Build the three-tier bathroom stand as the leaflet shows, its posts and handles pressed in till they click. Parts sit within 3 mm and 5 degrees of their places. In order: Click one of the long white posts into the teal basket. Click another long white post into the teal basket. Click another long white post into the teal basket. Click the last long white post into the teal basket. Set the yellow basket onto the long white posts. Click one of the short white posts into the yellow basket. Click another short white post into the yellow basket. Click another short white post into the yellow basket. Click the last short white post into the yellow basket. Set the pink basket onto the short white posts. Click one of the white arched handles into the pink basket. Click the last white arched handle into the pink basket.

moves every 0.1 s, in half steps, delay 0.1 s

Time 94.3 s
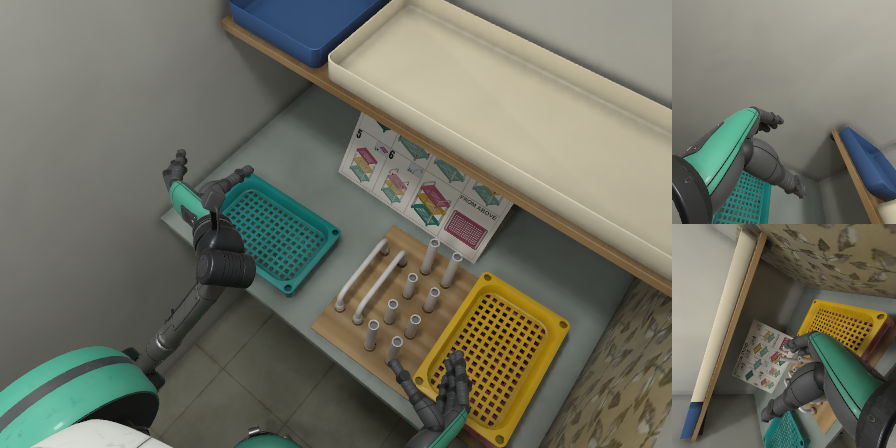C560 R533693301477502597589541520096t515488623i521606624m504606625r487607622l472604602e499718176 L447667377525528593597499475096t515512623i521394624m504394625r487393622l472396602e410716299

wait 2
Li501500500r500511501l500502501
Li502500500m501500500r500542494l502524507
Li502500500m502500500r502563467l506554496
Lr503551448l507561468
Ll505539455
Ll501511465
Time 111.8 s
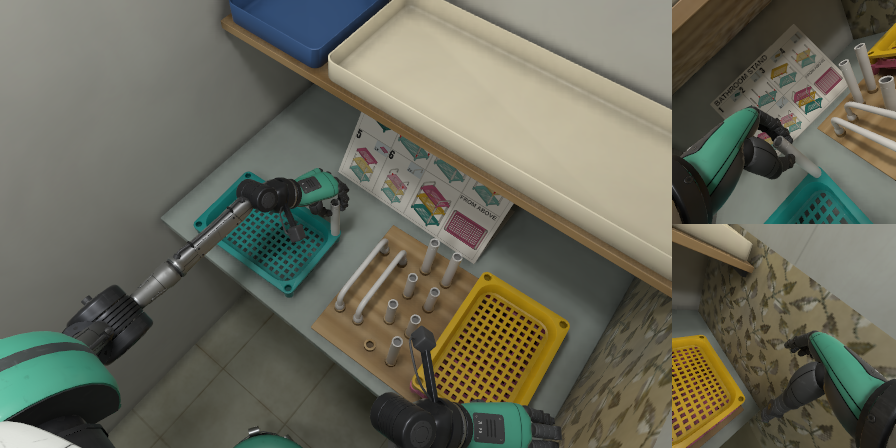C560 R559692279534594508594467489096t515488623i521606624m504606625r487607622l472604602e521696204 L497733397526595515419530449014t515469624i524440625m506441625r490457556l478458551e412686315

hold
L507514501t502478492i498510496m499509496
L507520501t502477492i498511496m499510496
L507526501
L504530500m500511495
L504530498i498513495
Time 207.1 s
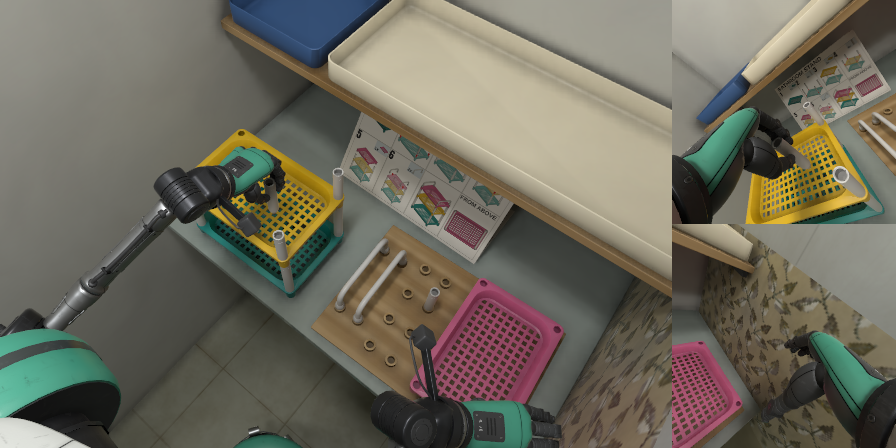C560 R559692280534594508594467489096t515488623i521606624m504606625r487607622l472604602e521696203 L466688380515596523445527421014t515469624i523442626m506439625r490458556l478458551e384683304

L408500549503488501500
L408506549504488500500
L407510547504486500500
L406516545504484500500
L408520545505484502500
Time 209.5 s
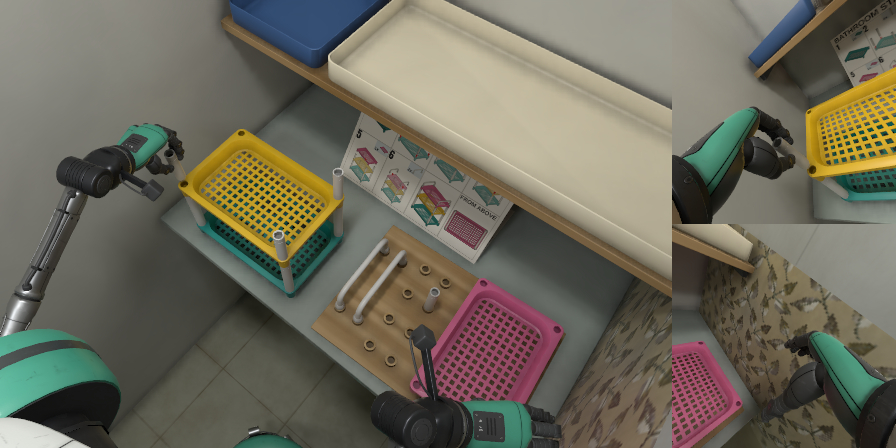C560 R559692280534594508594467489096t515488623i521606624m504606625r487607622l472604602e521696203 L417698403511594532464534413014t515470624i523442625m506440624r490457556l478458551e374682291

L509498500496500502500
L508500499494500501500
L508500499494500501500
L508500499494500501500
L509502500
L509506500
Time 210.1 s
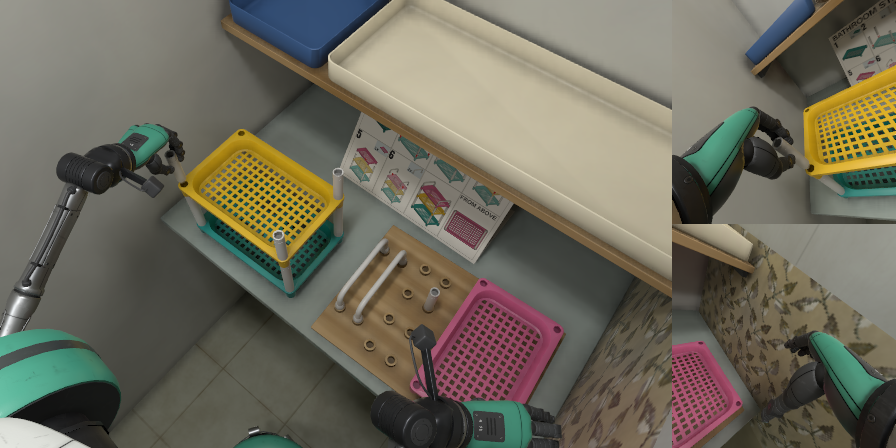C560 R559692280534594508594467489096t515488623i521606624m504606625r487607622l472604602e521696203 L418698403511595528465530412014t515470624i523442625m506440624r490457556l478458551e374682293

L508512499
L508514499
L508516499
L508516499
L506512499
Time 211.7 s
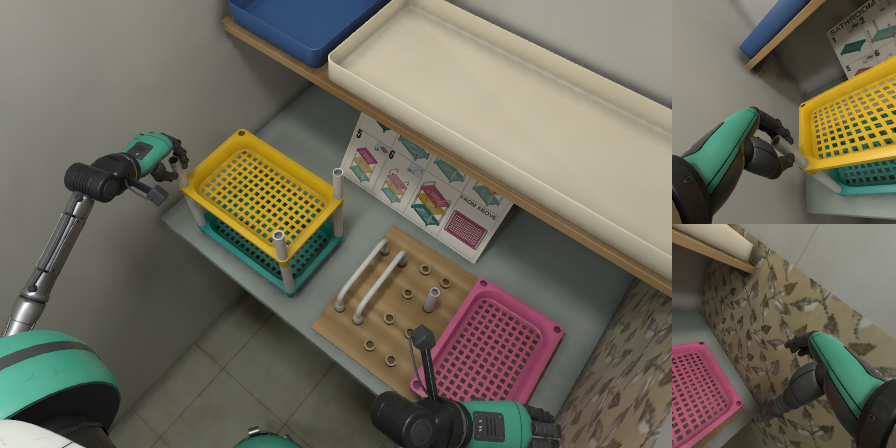C560 R559692280534594509594467489096t515488623i521606624m504606625r487607622l472604602e521696204 L418705403511595528465530412012t515467623i524442625m506438625r490457556l478458551e375683291

L508502499
L508494499
L510488498
L511488500
L509490500
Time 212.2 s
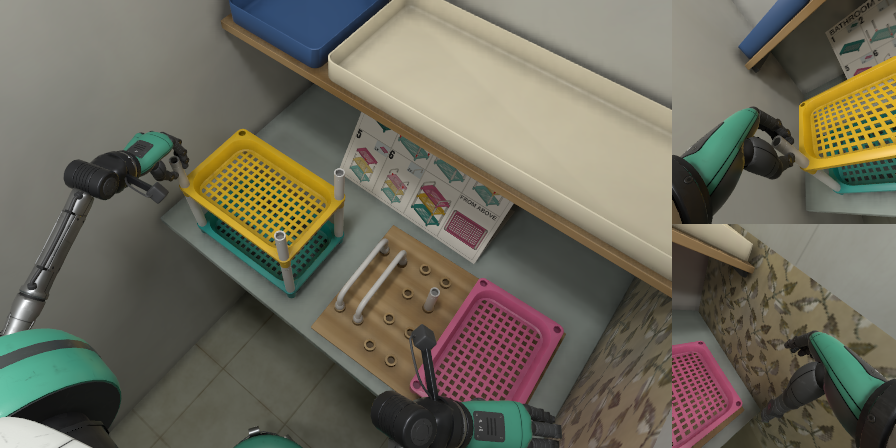C560 R559692280534594508594467489096t515488623i521606624m504606625r487607622l472604602e521696203 L418704403511596527464529411012t515467624i525442626m506438625r490457556l478458551e375683292

hold
hold
hold
L506502499t501488497i498506498m500506498
L506506499t499500500i500501500m500501500
Lt500501500i500499500m500499500
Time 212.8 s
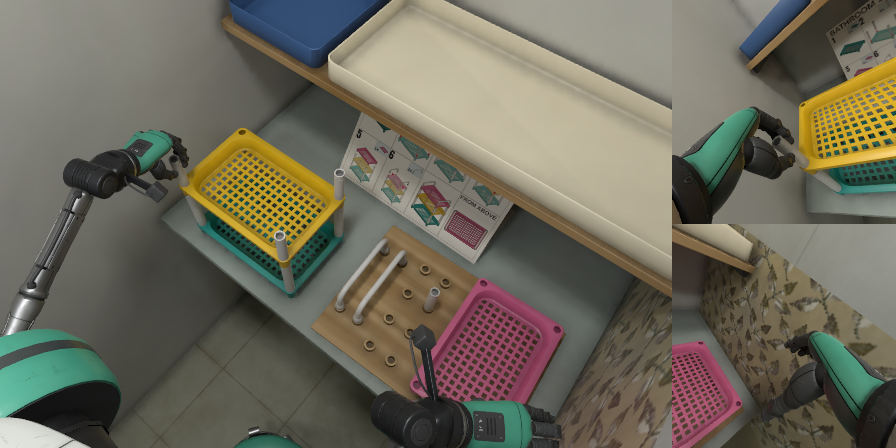C560 R559692280534594508594467489096t515488623i521606624m504606625r487607622l472604602e521696203 L418703403511596527465529411013t515468624i525442626m507438625r490457556l478458551e375683292

L508500499t500501500i500498500m500498500
Lt500501499i500498499m500498499
L508494499t500502500i500497500m500498500
L508478499t500509500i500488500m500491500r500502503l500501503
L510462498t500513501i499484500m500486501r500501503
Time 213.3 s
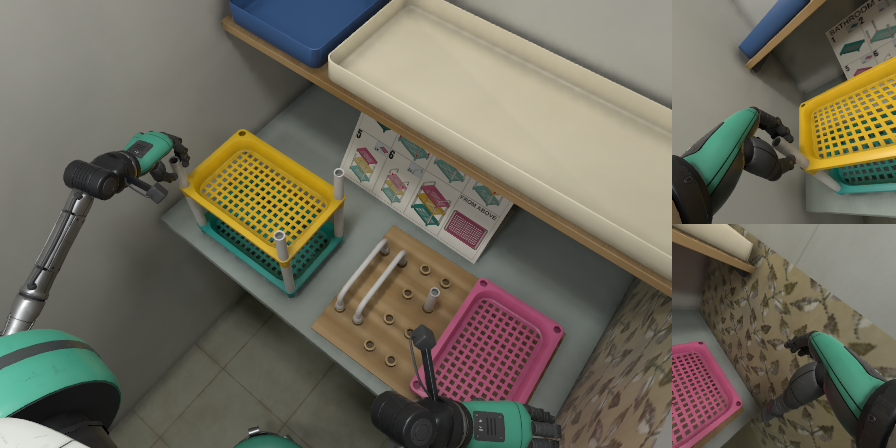C560 R559692280534594508594467489096t515488623i521606624m504606625r487607622l472604602e521696203 L418703403511596527464529411020t515471624i525438626m507435625r490457556l478458551e375683292

L523454497499502503500t500512500i499486499m500488500r500502507l501502506
L538454492498506501500t500507500i499492500m500494500l500501503
L570466485498510501500r500500504l500500503
L596482475496512502500r500500502l500500502
L612494471497514503500r500500502
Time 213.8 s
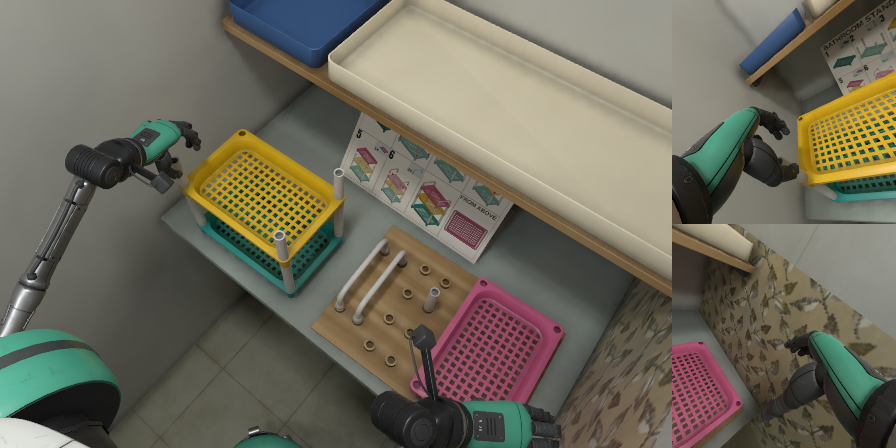C560 R559692280534594508594467489096t515488623i521606624m504606625r487607622l472604602e521696204 L427694400512596525460528413048t515484624i524421626m507422625r490459564l478460557e375681296

L613498470499514503500
L615504467499514503500l501500501
L614506466498514501500r500501501
L612510466498516501500
L611512465498516501500l500501501
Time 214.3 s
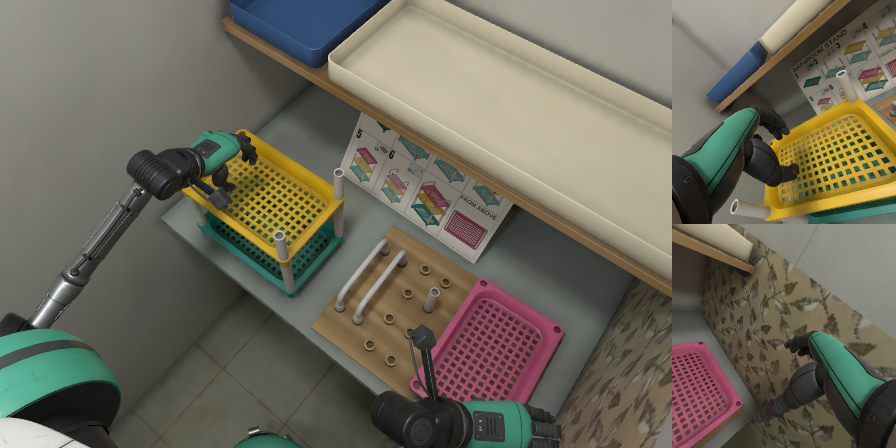C560 R559692280534594508594467489096t515488623i521606624m504606625r487607622l472604602e521696203 L454695392513597522449526418048t515484624i524421626m507422625r490460566l479460559e381682303

L610516463499514503500
L610520463500512500500
L608524462502514499500
L607526460502514499500
L607530460502514499500
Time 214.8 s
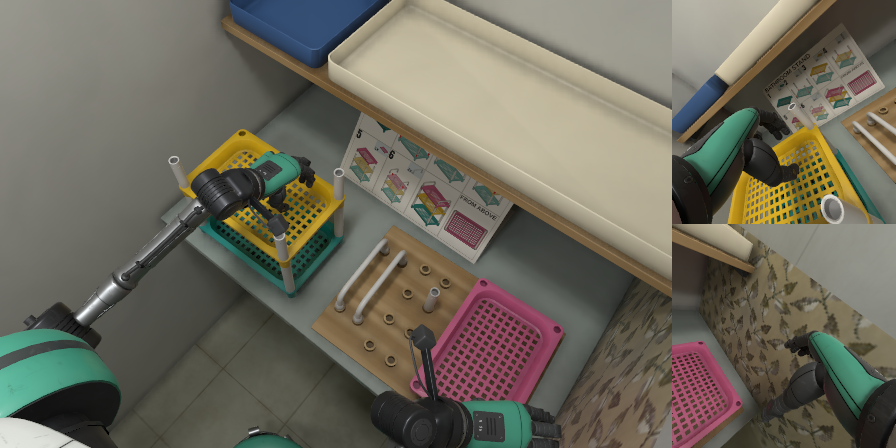C560 R559692280534594508594467489096t515488623i521606624m504606625r487607622l472604602e521696203 L481700383515597521439525425048t515484624i524421626m507422625r490460566l479461560e393686308

L606534458502514499500
L603536457502514499500
L600538459504514498500
L600542459503516497500
L597546458503518497500
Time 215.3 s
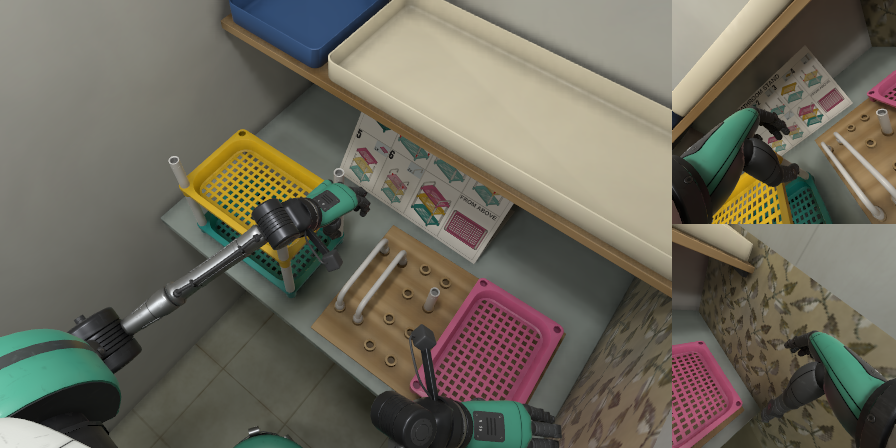C560 R559692280534594508594467489096t515488623i521606624m504606625r487607622l472604602e521696203 L503708374518596520431527432048t515484624i524421626m507422625r490460566l479461560e408690307

L594550457503518497500
L594552457503518497500
L593554459502520495500
L592556460502520495500
L589560459502520495500
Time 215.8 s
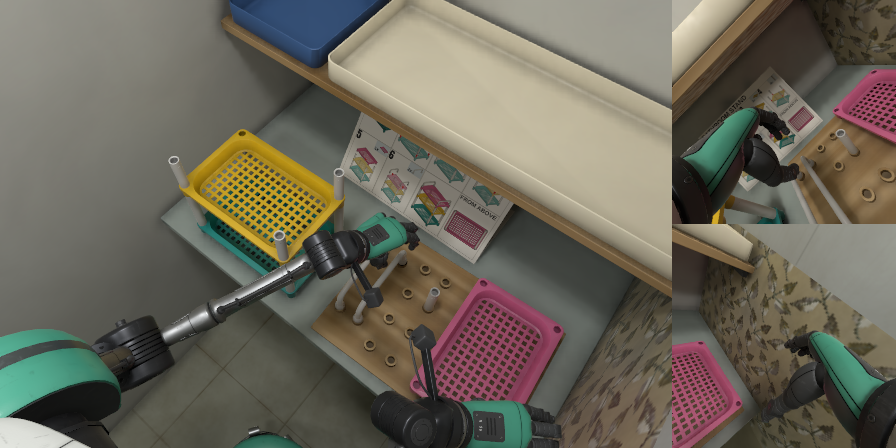C560 R559692280534594508594467489096t515488623i521606624m504606625r487607622l472604602e521696203 L529722362525595518421531447048t515484624i524421626m507422625r490460566l479461560e421692305

L587562460500520496500
L578564464500520496500
L566562471500518496500e539480520
L542554482501510497500e525484522
L520544496e514492511
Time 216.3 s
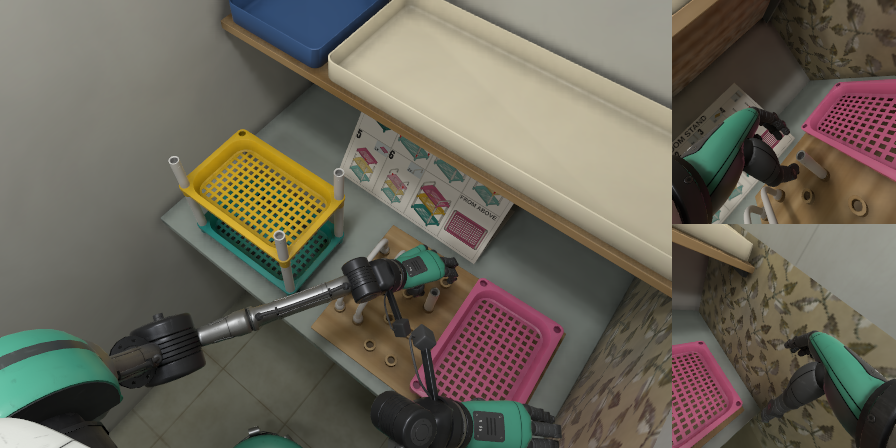C560 R559692280534594508594467489096t515488623i521606624m504606625r487607622l472604602e521696203 L547736353531594515415534460048t515484624i524421626m507422625r490460566l479461560e435689306

L508528499500502500500e504498500
hold
L505502502500500500500
hold
hold
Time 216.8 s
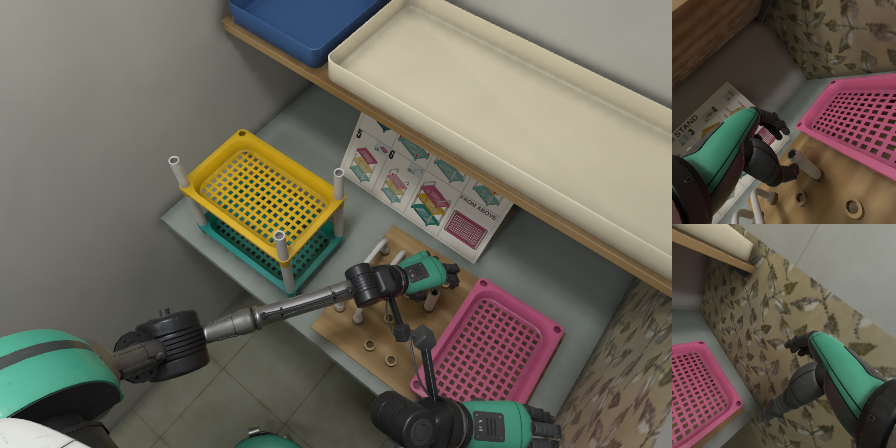C560 R559692280534594508594467489096t515488623i521606624m504606625r487607622l472604602e521696204 L549741352532594514414535462048t515484624i524421626m507422625r490460566l479461560e436688307

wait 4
L504506498
L504508498
hold
hold
L506504499i500501500
L504514500t500495500i500506500m500505500
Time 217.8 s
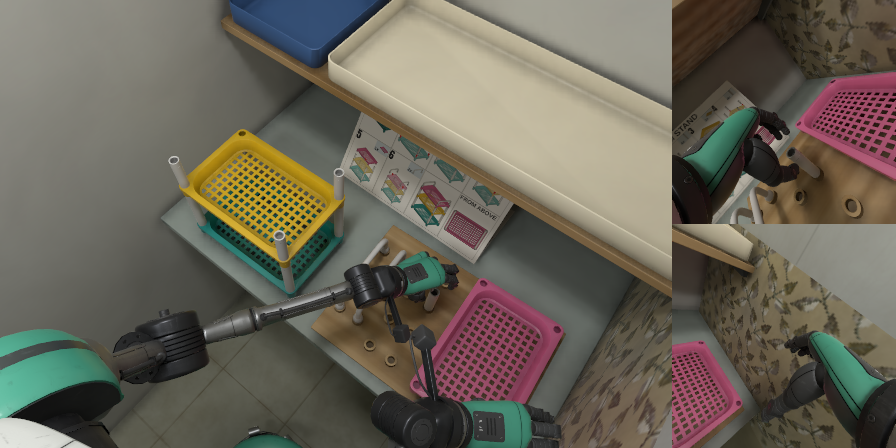C560 R559692280534594508594467489096t515488623i521606624m504606625r487607622l472604602e521696204 L549742352532594514415535462048t515484624i524421626m507422625r490460566l479461560e436688307

L504524500
L504532500i500506500m500505500
L506534499t500496500i500506500m500505500
L504534500i500506500m500505500
L504528500t500497500i500507500m500505500
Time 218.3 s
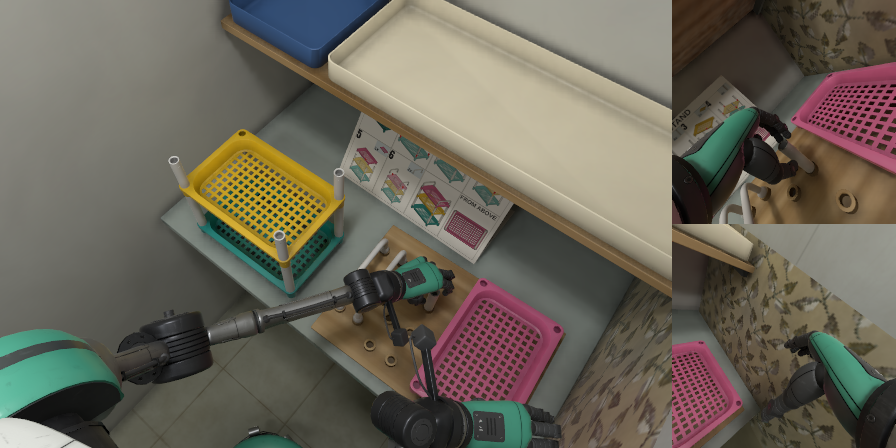C560 R559692280534594508594467489096t515488623i521606624m504606625r487607622l472604602e521696204 L549748352532594514414535462034t515479624i524430626m507429625r490460566l479461560e438688307

L504516500t500496500i500507500m500505500
Li500507499m500505500
L506502499t500496500i500507499m500505500
Lt500496500i500506500m500505500
Lt500496500m500505500
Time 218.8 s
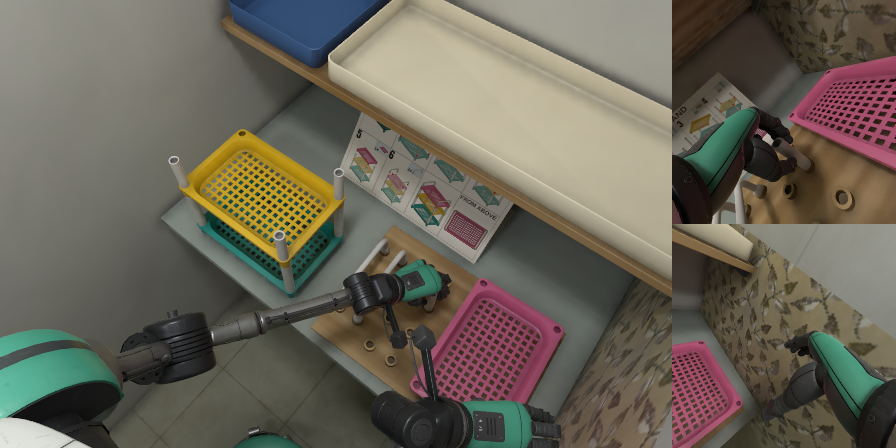C560 R559692280534594508594467489096t515488623i521606624m504606625r487607622l472604602e521696204 L549751352532594514415535462022t515474624i524440625m507436625r490460566l479461560e439688307

Lt500495500i499505500m500505500
Lt500499500i499502500m500501500
Lt500493498i499504498m500503498r500500499l500500499
L504504500t501486496i499506497m499505497r500500497l501500497
L504502500t501481494i498508496m499507496
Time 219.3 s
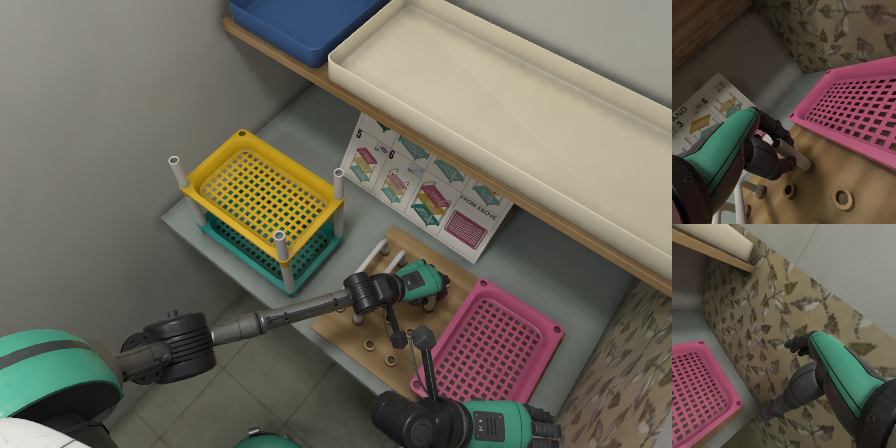C560 R559692280534594508594467489096t515488623i521606624m504606625r487607622l472604602e521696204 L549751352532594514415535462016t515472625i524444626m507440625r490460566l479461560e439688307

L504496500t501483495i498508497r500500497l501499497
L506490499t501483495m500508497r500500497l501500497
L506492499r500500497l500500498
Lr500500497l500500498
hold
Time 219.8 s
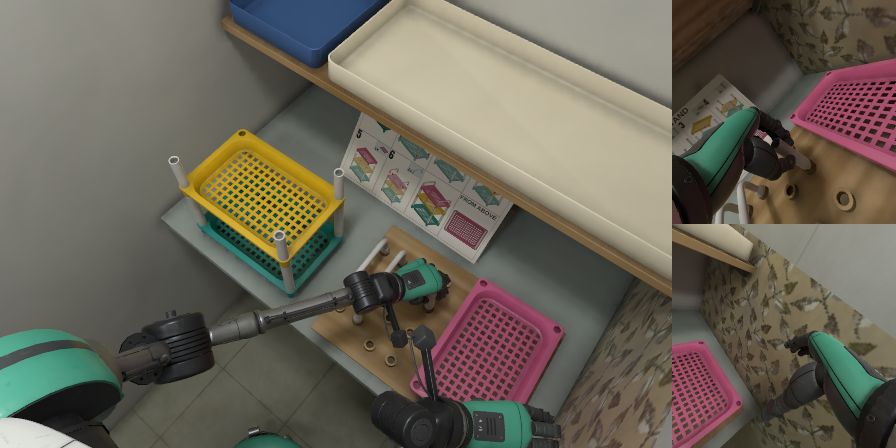C560 R559692280534594508594467489096t515488623i521606624m504606625r487607622l472604602e521696204 L548750352532594514414535462013t515471624i524444625m506440625r490460561l479461555e439688307

Lr500499497l500499498
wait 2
L504484500r499499499l500499499
L503466501
L493450505501496502500
L482440510499492503500r500499499l500499499
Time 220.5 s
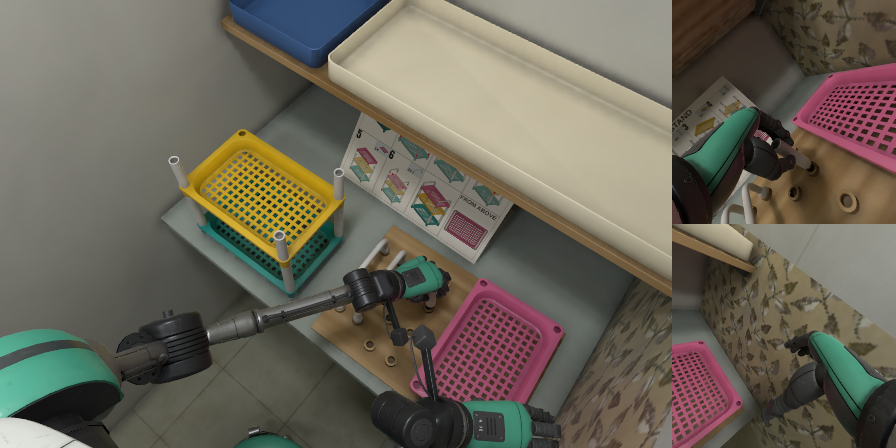C560 R559692280534594508594467489096t515488623i521606624m504606625r487607622l472604602e521696204 L548747353532594514415535462013t515471624i524445625m506440625r490459557l478459552e437688307

L464426518499486503500
L451418523500482504500
L442416527498480505500r500498499
L439418531498482505500
L436424534498482505500
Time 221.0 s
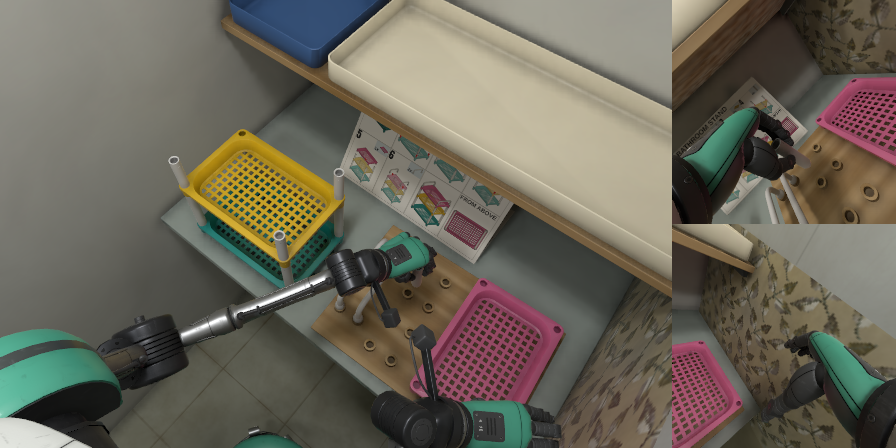C560 R559692280534594508594467489096t515488623i521606624m504606625r487607622l472604602e521696204 L539729357529594518419534453013t515471624i524445625m506440625r490458556l478458551e426691306

L434426538499482507500
L433430540498484505500
L432432543498484505500
L429436546495486504500
L428440551495488504500
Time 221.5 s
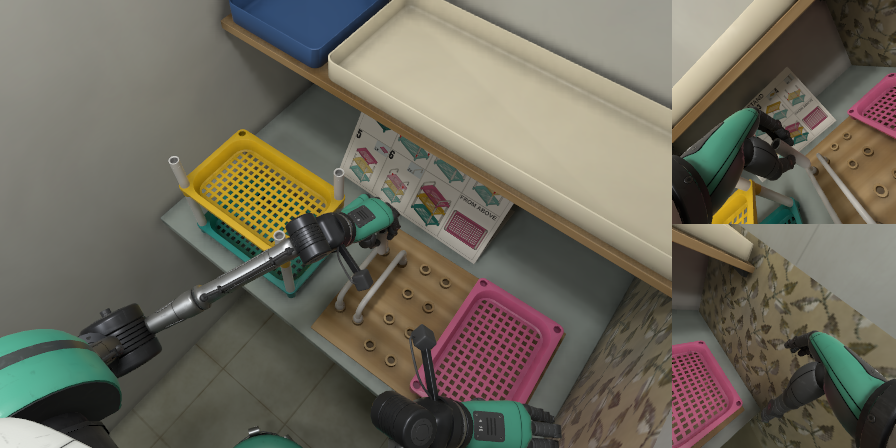C560 R559692280534594508594467489096t515488623i521606624m504606625r487607622l472604602e521696204 L518707367522595520427530439013t515471624i524445625m506440625r490457556l478458551e415690310

L426446556497490503500
L425452559497492503500
L425458563497492503500
L425466568497492503500e455468526
L426474571499494503500
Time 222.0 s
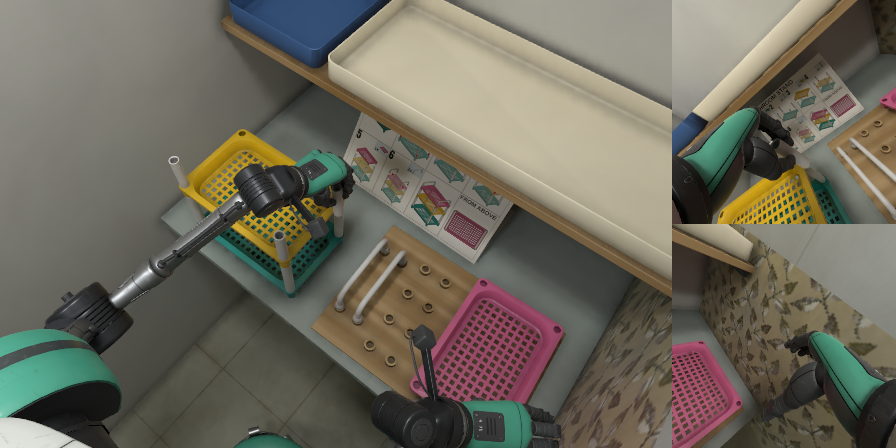C560 R559692280534594508594467489096t515488623i521606624m504606625r487607622l472604602e521696204 L497693382519596520432527432013t515471624i524445625m506441625r490457556l478458551e404684316

L428480575499494503500
L430486579501492502500
L430490581501490502500
L431498582503490501500
L434500583503490501500
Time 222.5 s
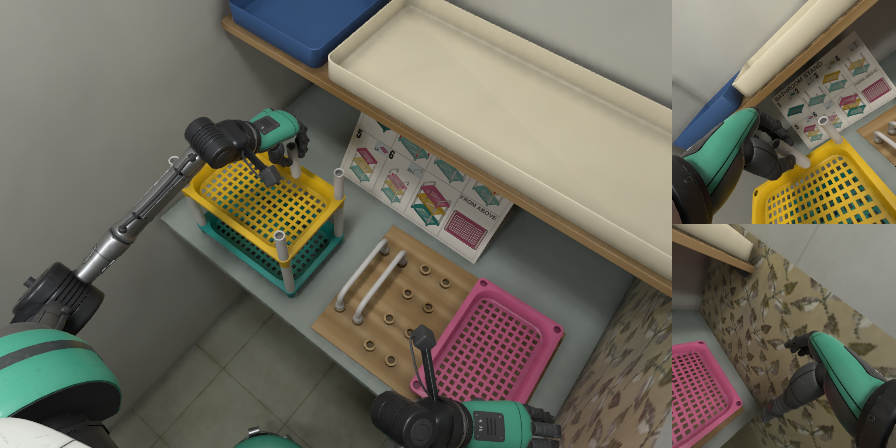C560 R559692280534594508594467489096t515488623i521606624m504606625r487607622l472604602e521696204 L476689401516597520437526427013t515471624i524445625m506441625r490457556l478458551e395676321

L437506584503490501500
L437508584503490501500
L437514584505490502500
L441516585505490502500
L448522580505490502500i499507498
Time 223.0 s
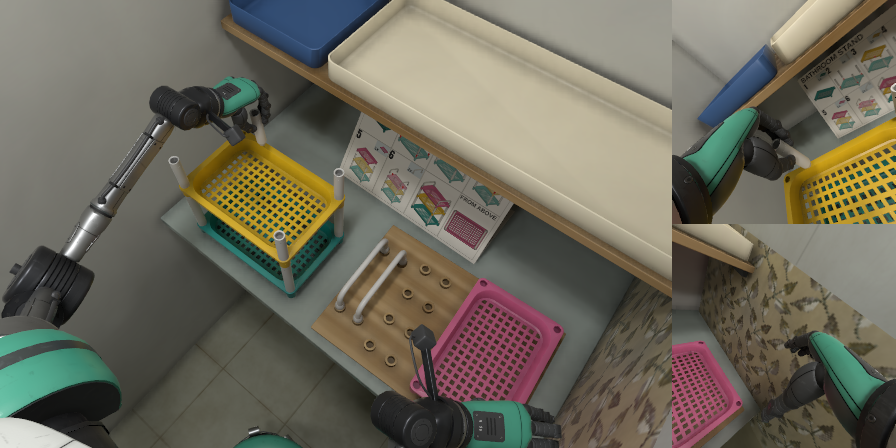C560 R559692280534594508594467489096t515488623i521606624m504606625r487607622l472604602e521696204 L459690421515596523442527423013t515471624i524445625m506441625r490457556l478458551e393671325

L454526570505492502500
L474530544
L492532521503496501500
L504522505
hold
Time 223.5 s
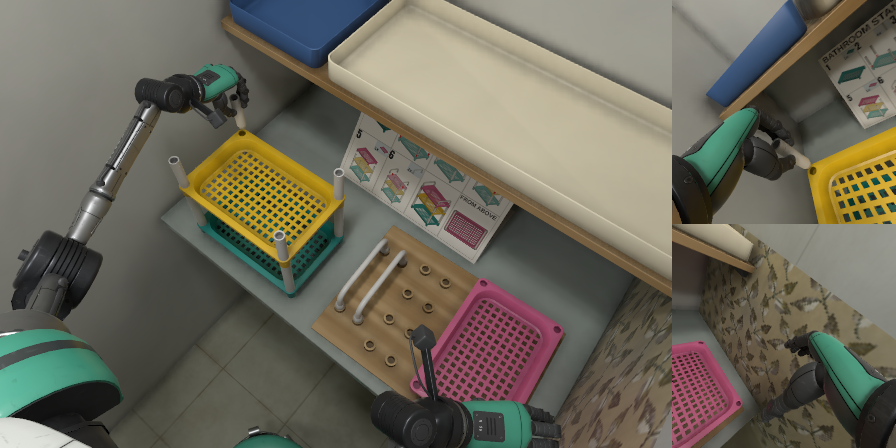C560 R559692280534594508594467489096t515488623i521606624m504606625r487607622l472604602e521696204 L446696438513596526447529420013t515471624i524445625m507440625r490457556l478458551e397668329

hold
hold
hold
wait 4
L508496499
hold
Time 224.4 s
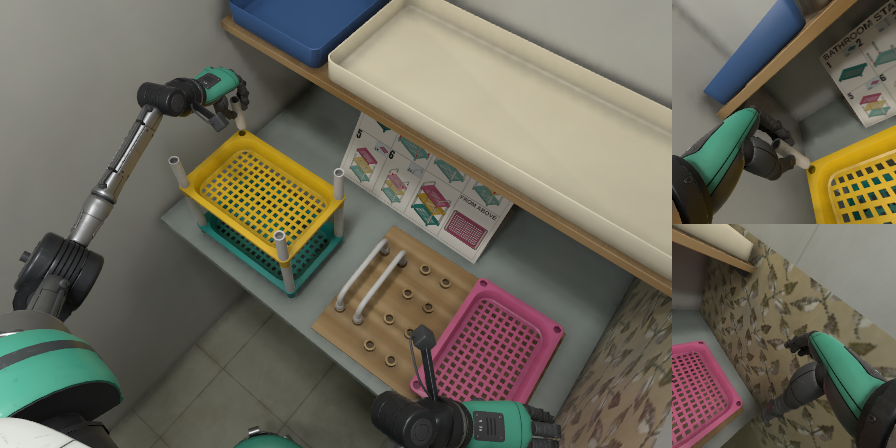C560 R559692280534594508594467489096t515488623i521606624m504606625r487607622l472604602e521696204 L446698438512595527448530420013t515471624i524445625m507440625r490457556l478458551e397668329

L509496500
hold
L508498499
hold
L506500499498500501500
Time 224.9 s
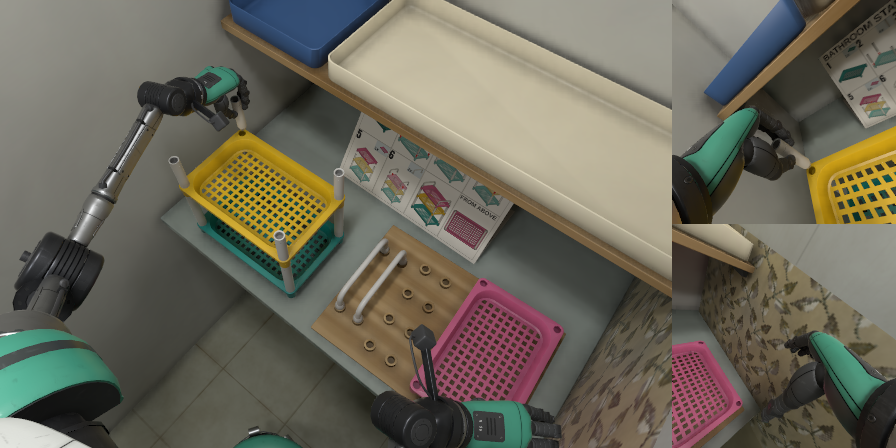C560 R559692280534594508594467489096t515488623i521606624m504606625r487607622l472604602e521696204 L446698438512595527448530420013t515471624i524445625m507440625r490457556l478458551e397668329

L505504502495500502500
L505506502495500502500
L504506500495500502500t502483495i498506498m499508496
L504508500
L506508499
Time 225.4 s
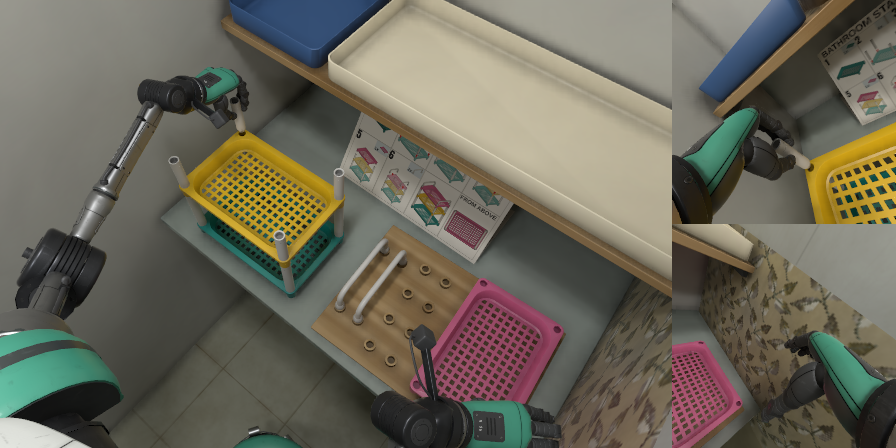C560 R559692280534594508594467489096t515488623i521606624m504606625r487607622l472604602e521696204 L445699438512596524448526419013t515470624i524445625m506441625r490457556l478458551e398667330

L508512499
L508516499
L506520499
L506518499
L507510501
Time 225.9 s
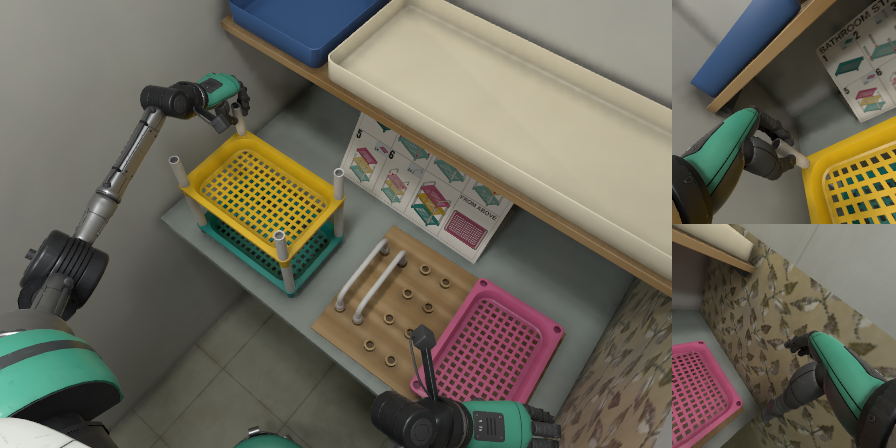C560 R559692280534594508594467489096t515488623i521606624m504606625r487607622l472604602e521696204 L445704438512597523448526419013t516470624i524444626m506441625r490457556l478458551e399668330

hold
hold
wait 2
L506510499t501480494i498508497m500509497
L506516499t502477492i498510496m500510496
L507522497t502477492
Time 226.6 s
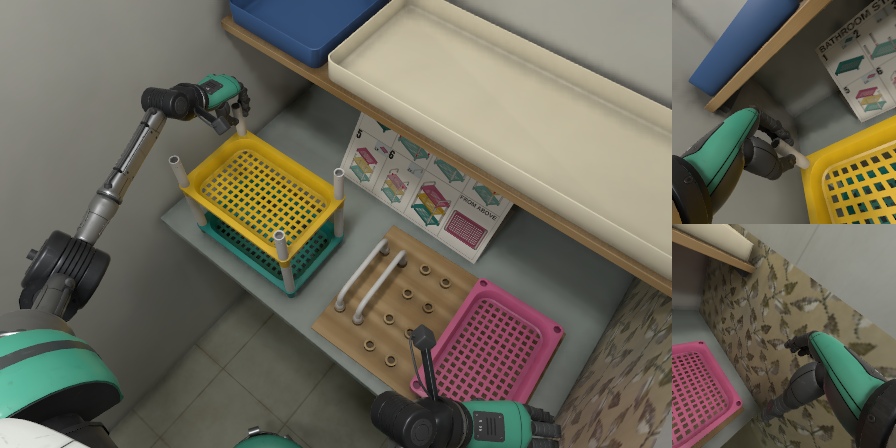C560 R559692280534594508594467489096t515488623i521606624m504606625r487607622l472604602e521696204 L445704439512596523448526419013t516470624i524444626m506441625r490457556l478458551e399668330

L507528497i498511496m499512495
Lt501478492
hold
L505514498t502479493i497512495m500512495
L505504498
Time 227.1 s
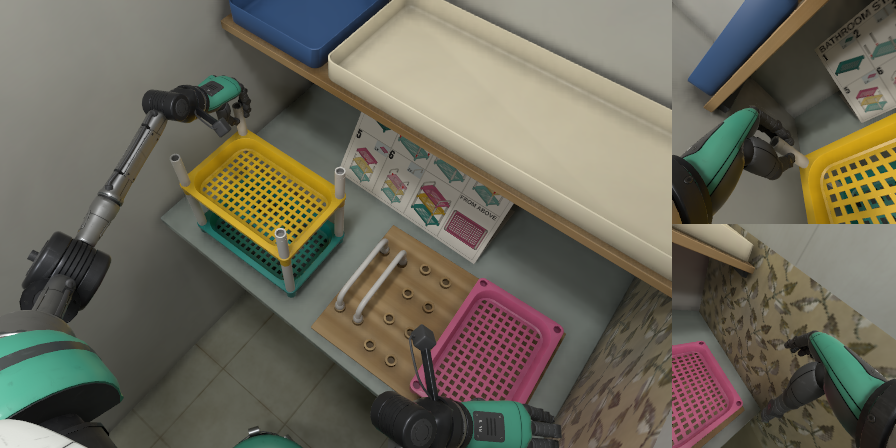C560 R559692280534594509594467489096t515488623i521606624m504606625r487607622l472604602e521696204 L446705439512596524448527419011t515468623i524444626m505439625r490457556l478458551e400669330

L505496498
L506490499
L506488499
hold
hold
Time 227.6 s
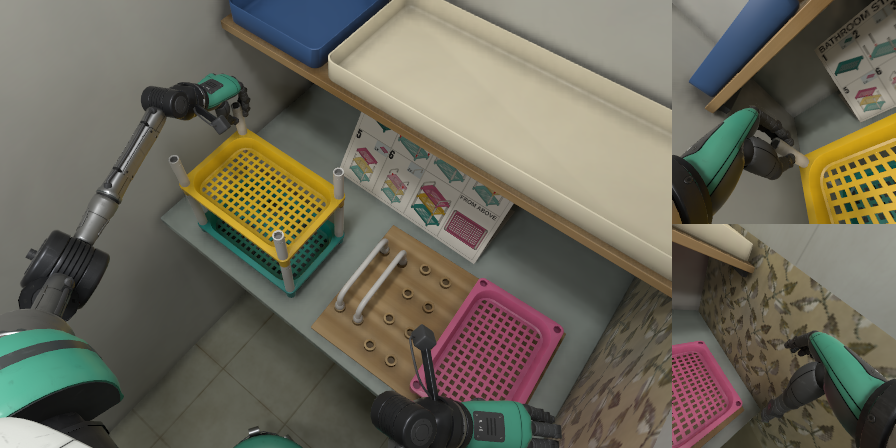C560 R559692280534594508594467489096t515488623i521606624m504606625r487607622l472604602e521696203 L445703438511597523448526419012t515469624i524445625m505440625r490457556l478458551e399668330

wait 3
L507502501t502483495i498508497m500508497
L507506501t501494499i499503499m500503499
L508506499t500501500i500499500m500499500
L508502499t500501500i500499500m500499500
Lt500502500i500499500m500499500
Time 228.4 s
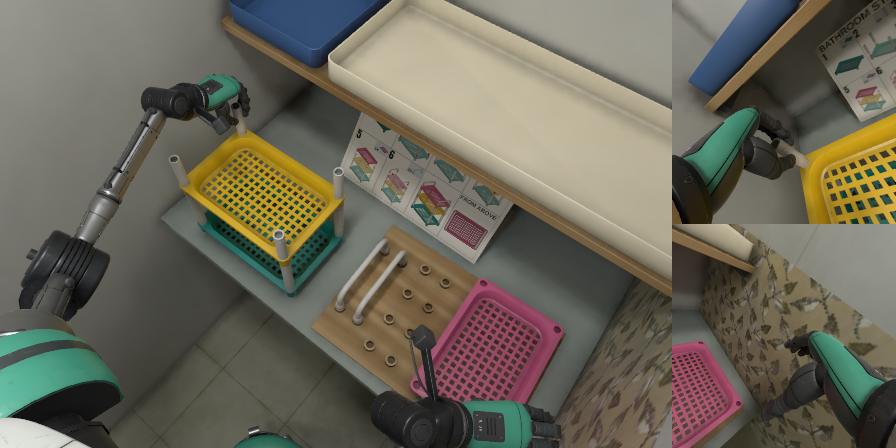C560 R559692280534594508594467489096t515488623i521606624m504606625r487607622l472604602e521696204 L445704439511597523448526419014t515470624i524443626m505439626r490457556l478458551e399668330

L506496499t500502500i500498500m500498500
L506480499t500505500i500493500m500494500r500501501l500501501
L508462499t500510500i500485499m500489499r500501502l500500503
L517450488t500514500i500481500m500485500r500502506l500501504
L528454470498502501500t500517500i500480500m501483500r500501504l501503504
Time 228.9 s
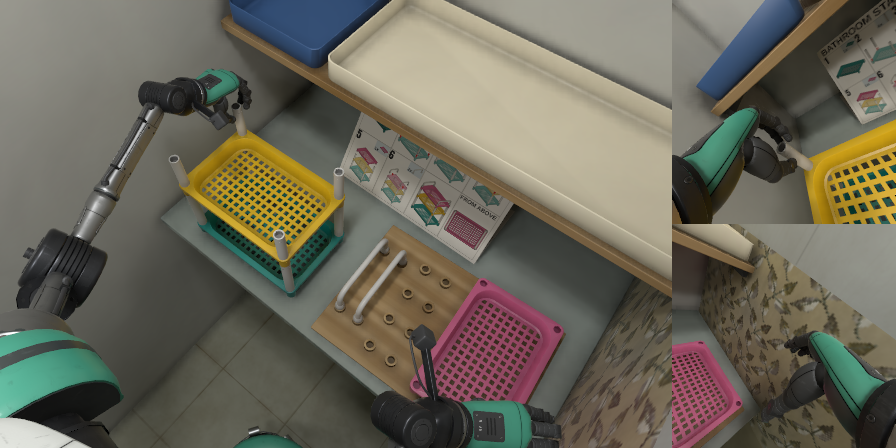C560 R559692280534594508594467489096t515488623i521606624m504606625r487607622l472604602e521696204 L445700439512597523448526419027t515476624i524436626m505432625r490457557l478459552e399668330

L546464445t500515500i500484500m501486500r500502506l501502505
L560474423496502502500t500508500r500501505
L570484410m500496500
L574490409498504501500r500500502l500500502
L573494407498504501500
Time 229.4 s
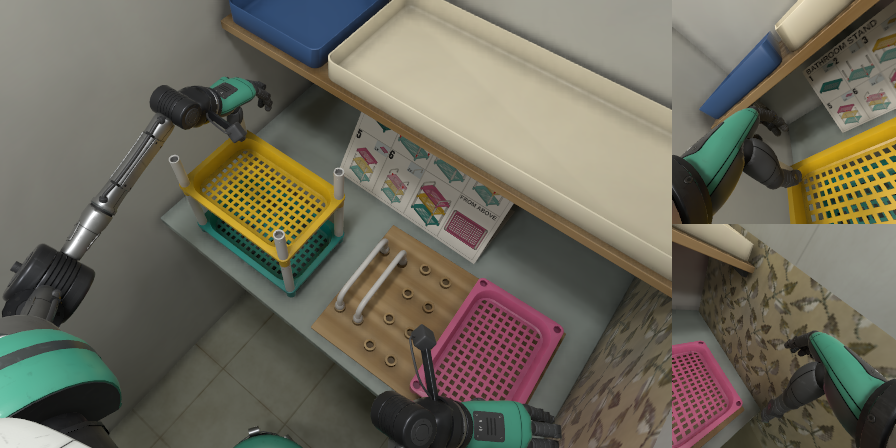C560 R559692280534594508594467489096t515488623i521606624m504606625r487607622l472604602e521696204 L457692421511597522447525419066t515494624i524413625m506413625r490460565l479461558e393671325

L573498407496504502500
L573502407
L576506408498504501500
L574510409500504500500
L574516409499506503500
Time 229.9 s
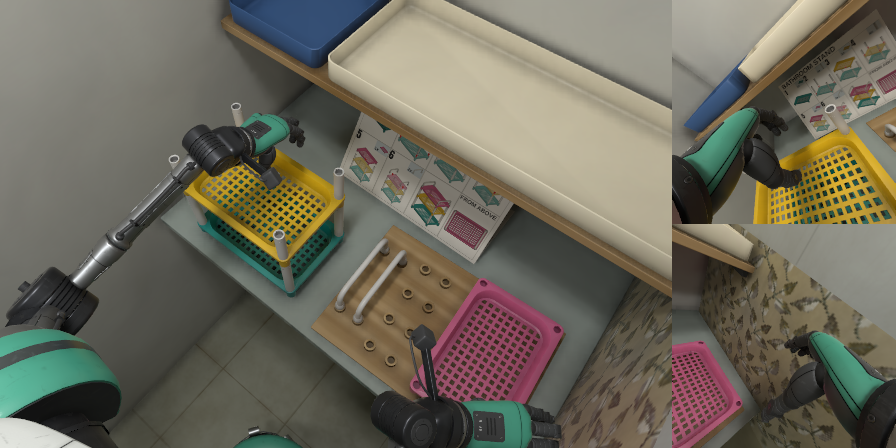C560 R559692280534594508594467489096t515488623i521606624m504606625r487607622l472604602e521696204 L475692398512597521444524421066t515494624i524413625m506413625r490460566l478461560e393678319

L574520409501506502500
L572526410501506502500
L570532410501506502500
L571534412503508501500
L570540415503508501500
